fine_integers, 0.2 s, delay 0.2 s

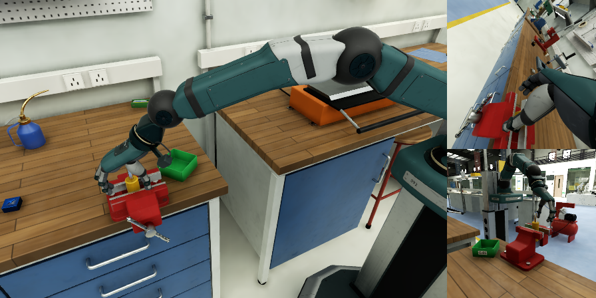R 758 -329 1019, -1 -11 -99, 95 -31 3, 73, tips 15 -3 124, 21 85 126, 4 84 125. Camera 768 220 1494, -36 -73 -59, -90 44 0
75750,-32878,101886,24718,17908,-1069,7303,1482,-344,12441,2097,8530,12562,408,8390,12543

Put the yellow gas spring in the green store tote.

73949,-37115,102285,27101,15851,-61,5337,1484,1141,12442,2093,7692,12466,410,7906,12447
